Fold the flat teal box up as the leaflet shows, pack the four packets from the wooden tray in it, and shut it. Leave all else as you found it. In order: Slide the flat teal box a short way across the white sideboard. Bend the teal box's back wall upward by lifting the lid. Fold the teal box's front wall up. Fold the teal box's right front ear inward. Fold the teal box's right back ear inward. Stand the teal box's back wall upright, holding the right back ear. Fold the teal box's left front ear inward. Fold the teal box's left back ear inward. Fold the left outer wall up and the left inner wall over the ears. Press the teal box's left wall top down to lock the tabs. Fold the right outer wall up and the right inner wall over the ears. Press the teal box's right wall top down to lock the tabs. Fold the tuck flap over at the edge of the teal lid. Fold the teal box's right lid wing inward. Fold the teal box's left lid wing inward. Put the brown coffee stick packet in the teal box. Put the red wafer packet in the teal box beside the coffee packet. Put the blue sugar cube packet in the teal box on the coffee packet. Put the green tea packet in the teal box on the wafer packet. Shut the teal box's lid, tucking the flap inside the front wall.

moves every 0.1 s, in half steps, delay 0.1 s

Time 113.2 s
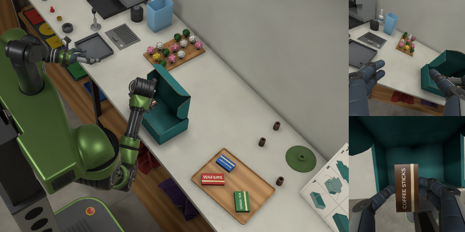C555 R488893542520597514558500419043t500470645i512531647m488529647e465875443 L427866583576546546563465431092t500555645i512446647m488446646e390884494

R545564537
R530576523
R516584512
R507584504
R502572498
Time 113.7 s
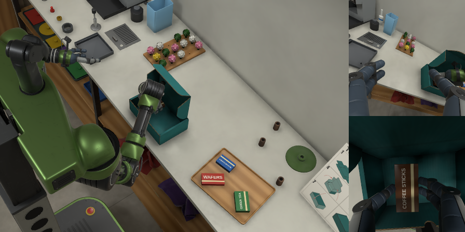C555 R497908549520597513557500418043t500470645i512531647m488529647e469873447 L427866583576546546563465431092t500555645i512446647m488446646e390884494

R501554496
R500530498
hold
hold
hold
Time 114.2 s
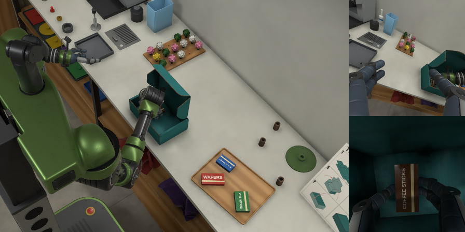C555 R497917549520597513557500418043t500470645i512531647m488529647e468873446 L427866583576546546563465431092t500555645i512446647m488446646e390884494

hold
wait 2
R501496496
Rm500492498
hold
R498498498
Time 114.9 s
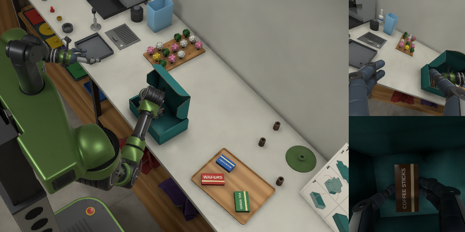C555 R497917549520597514557500418043t500470645i512531647m488529647e468874446 L427866583576546546563465431092t500555645i512446647m488446646e390884494

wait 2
Rt500504499i500496499m500496499
R500496498t500501500i500500501m500500501
R500488498t500499500i500502500m500502500
R500476498t500497500i500503500m500503500
R497448495t500496500i500504499m500504499
R493420492t500492500i500507500m500508500
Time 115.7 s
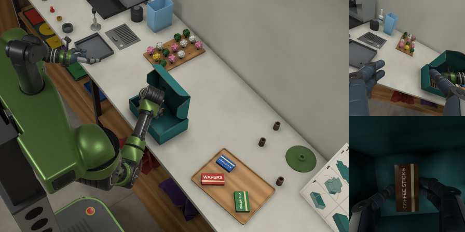C555 R497915549520597514557500418047t500468645i512533647m488531647e468873446 L427866583576546546563465431092t500555645i512446647m488446646e390884494

R482400482t500491500i500508500m500510500
R469398465500504500500
R457416435500508500500
R458436409500514500500
R486460386500520500500
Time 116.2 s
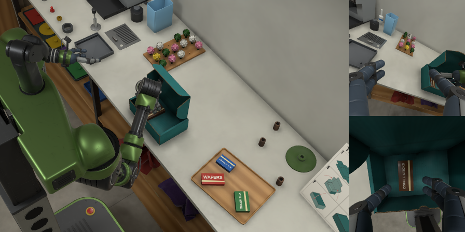C555 R493897544520597514556500417065t500458645i512541647m488541647e467874445 L427866584576546546563465431092t500555645i512446647m488446646e390884494

R520476373500522500500
R552488366498524500500
R569494364498526502500
R577496363498526500500
R581498362498526500500
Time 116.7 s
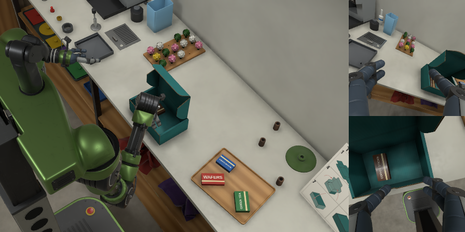C555 R496892519522597511543500410066t500458645i512541647m488542647e464880428 L427866583576546546563465431092t500555645i512446647m488446646e390884494

R585498365498526500500
R592498371498526500500
R603498383500526500500
R617500397500526500500
R628500409498526500500
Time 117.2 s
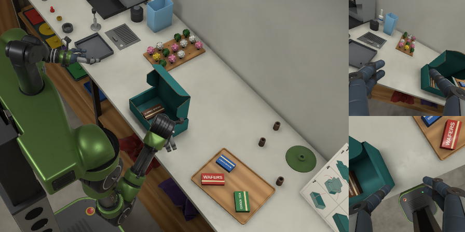C555 R515891492523597506525500403066t500458645i512541647m488542647e461883414 L427866583576546546563465431092t500555645i512446647m488446646e390884494

R633504415498524498500
R630514420498524498500
R623526425498524498500
R613540431498522498500
R602554438500518498500
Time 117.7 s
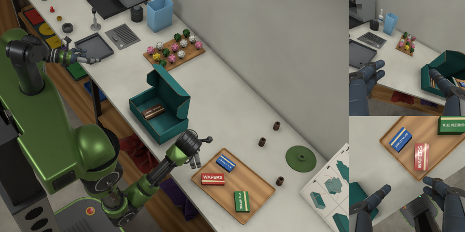C555 R541893475523597502508500400066t500458645i512541647m488542647e468882414 L427866583576546546563465431092t500555645i512446647m488446646e390884494

R581570448500514500500
R562578460
R536562475
R517534487
hold
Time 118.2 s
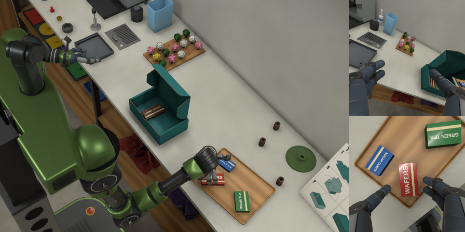C555 R558907464523597500499500400066t500458645i512541647m488542647e471882413 L427866583576546546563465431092t500555645i512446647m488446646e390884494

hold
hold
hold
hold
R505516497t500505500i500495500m500495500
R510534494
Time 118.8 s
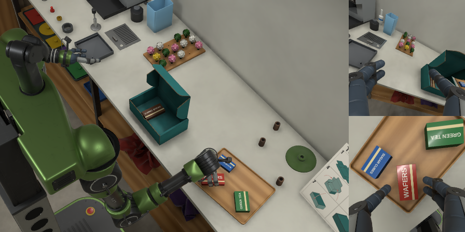C555 R559908464524597500499500400066t500458645i512541647m488542647e471882413 L427866583576546546563465431092t500555645i512446647m488446646e390884494

R508544493t500505500i500495500m500495500
R505542495t500505500i500495500m500495500
R500528498t500505500i500495500m500495500
Rt500505500i500495500m500495500
Rt500505500i500495500m500495500
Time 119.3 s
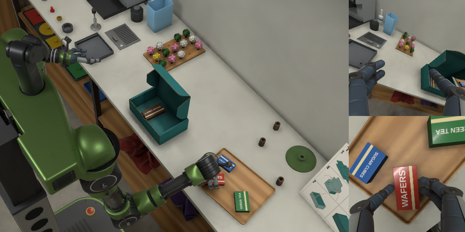C555 R560916463524597500499500400051t500465645i512534647m488534647e470882412 L427866583576546546563465431092t500555645i512446647m488446646e390884494

Rt500505500i500495500m500495500
Rt500499500i500499500m500495500
Rt500503499i500498499m500498499
R498486498t500506499i500495499m500496499
R498462500t500511498i500494499m500495499
R491432504500496498500t500509498i500494499m500494499
R477408511500490500500t500509498i500493499m500493499
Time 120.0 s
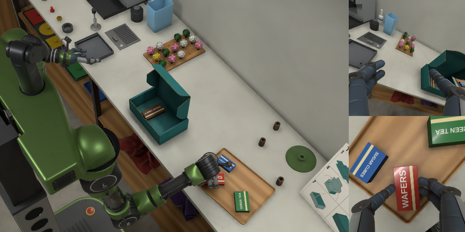C555 R560913464524597500499500400045t500469645i512531647m488531647e470882412 L427866583576546546563465431092t500555645i512446647m488446646e390884494

R454402525500482500500i500492499
R426408539500476500500m500492499
R402426554500470500500
R386442563500468500500
R378462570500466502500
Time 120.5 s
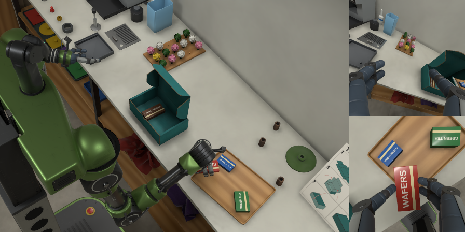C555 R550896470524597503511500401044t500470645i512531647m488531647e470882414 L427866583576546546563465431092t500555645i512446647m488446646e390884494

R374478573500466502500
R371490574500464502500
R373496575500464500500
R380498582502466500500
R392500593502466502500
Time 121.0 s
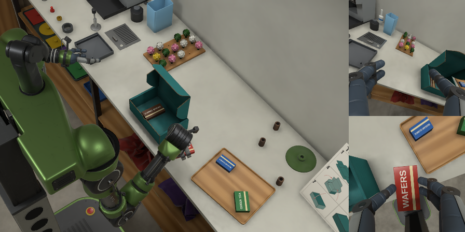C555 R524891485523597508535499406044t500470645i512531647m488531647e464883414 L427866583576546546563465431092t500555645i512446647m488446646e390884494

R403500606502468502500
R415500619502472502500
R420498624502478500500
R421498626502486500500
R436498605502492500500
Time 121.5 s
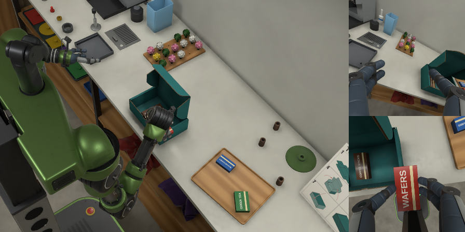C555 R504891508520597513554499416044t500470645i512531647m488531647e464882422 L427866583576546546564465431092t500555645i512446647m488446646e390884494

R459498565
hold
R495498505
hold
hold
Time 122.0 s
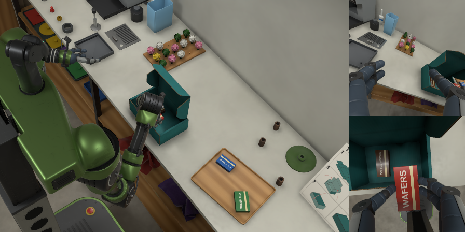C555 R495891522520597514557500418044t500470645i512531647m488531647e465880430 L427866584576546546563465431092t500555645i512446647m488446646e390884494

hold
hold
R500500498
R501500496
hold
hold
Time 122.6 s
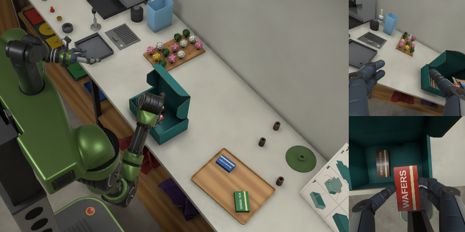C555 R495891522520597514557500418044t500470645i512531647m488531647e465880430 L427866583576546546563465431092t500555645i512446647m488446646e390884494

hold
R526506522
R550516544
R564532555
R559546550
R545562537
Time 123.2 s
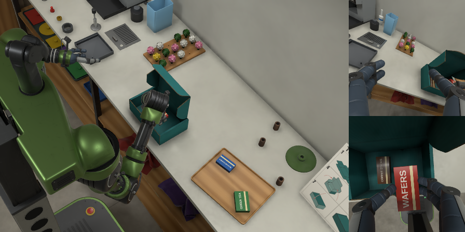C555 R502894527520597514557500418044t500470645i512531647m488531647e468878435 L427866583576546546563465431092t500555645i512446647m488446646e390884494

R530576523
R516584512
R507586504
R502572498
R500552498
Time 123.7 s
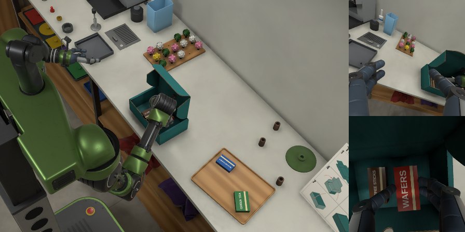C555 R508910533520597514557500418044t500470645i512531647m488531647e470877436 L427866583576546546563465431092t500555645i512446647m488446646e390884494

R501528496
R500512498
hold
hold
hold
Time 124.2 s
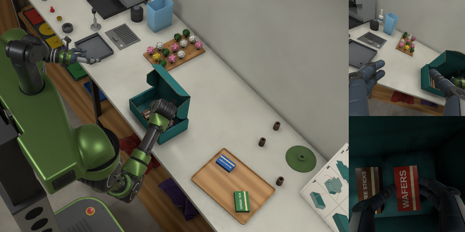C555 R508917533520597514557500418044t500470645i512531647m488531647e469878434 L427866583576546546563465431092t500555645i512446647m488446646e390884494

Rt500504499i500496499m500496499
R498496498t500499500i500499500m500499500
R498490498t500499500i500502500m500502500
R498478498t500498500i500503500m500503500
R497448495t500497500i500504500m500504500
R493418492t500493500i500507500m500507500
R482400482500504500500t500493500
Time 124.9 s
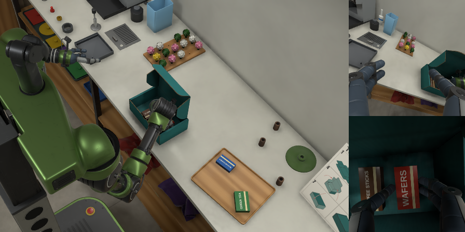C555 R508914533520597514557500418049t500467645i512533647m488533647e469878435 L427866584576546546563465431092t500555645i512446647m488446646e390884494

R469398465500510500500
R457414435500522500500
R459436407500536500500
R483460382500548500500
R519476367500556502500
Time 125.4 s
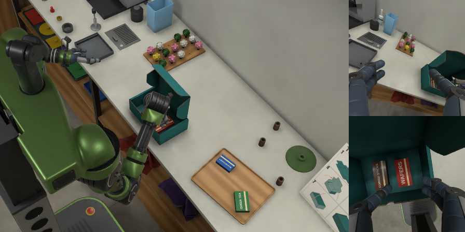C555 R502895524521597512549500413062t500460645i512539647m488539647e467879431 L427866584576546546563465431092t500555645i512446647m488446646e390884494

R551486362498560502500
R572492366498560502500
R595496386498562500500
R614498408498562498500
R637498436498562498500
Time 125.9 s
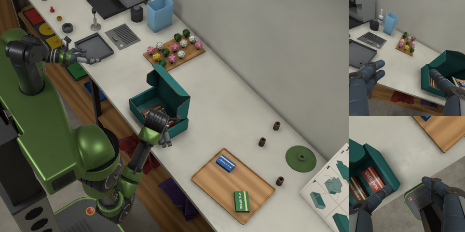C555 R512892497523597502509500400062t500460645i512539647m488539647e461883416 L427866583576546546563465431092t500555645i512446647m488446646e390884494

R655500458498562498500
R664500470500562500500
R667504477500562498500
R660512480500560498500
R652524480498558498500
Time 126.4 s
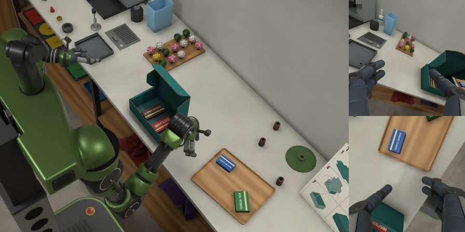C555 R542892487522597492465500406062t500460645i512539647m488539647e471881422 L427866584576546546563465431092t500555645i512446647m488446646e390884494

R637540481498552498500
R622554484498544498500
R599572487500532498500
R576580490500520498500
R546562494500510498500
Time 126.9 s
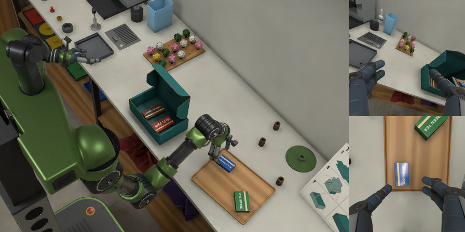C555 R570900483517597484434499425062t500460645i512539647m488539647e484876429 L427866583576546546563465431092t500555645i512446647m488446646e390884494

R523534497
R509510498
hold
hold
hold
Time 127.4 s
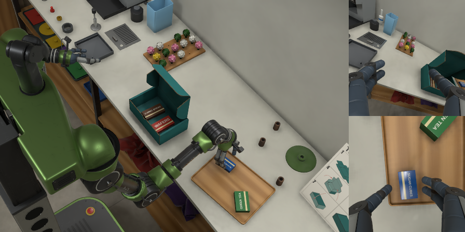C555 R576908483517597483431500428062t500460645i512539647m488539647e486875429 L427866583576546546563465431092t500555645i512446647m488446646e390884494

R499516496t500505501i500495500m500495500
R497534493500498500500
R495544493i500495500m500495500
R497542495500498500500t500505500i500495500m500495500
R498528498t500505500i500495500m500495500
Rt500506500i500495500m500494500
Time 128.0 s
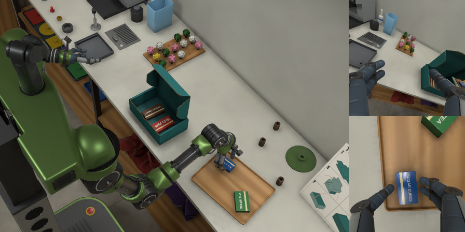C555 R575914482517597483431500427052t500465646i512534647m488534647e485876428 L427866583576546546563465431092t500555645i512446647m488446646e390884494

Rt500506500i500495500m500494500
Rt500506500i500494500m500494500
Rt500501500i500498500m500499500
Rt500504499i500497499m500497499
R498486500t500508497i500495498m500494498
R496462499500498500500t500511497i500493498m500492498
R487432501500494500500t500510497
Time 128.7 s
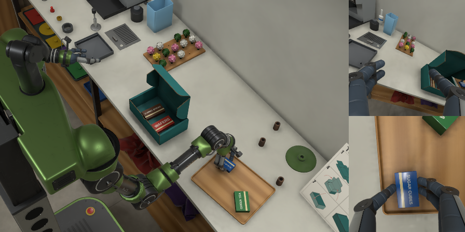C555 R575916482517597483432500427041t500471646i512529647m488529647e485876428 L427866583576546546563465431092t500555645i512446647m488446646e390884494

R471408502500486500500m500492498
R443400506500476500500i500493499
R414406510500462500500
R384424514500452500500
R364444515500444500500
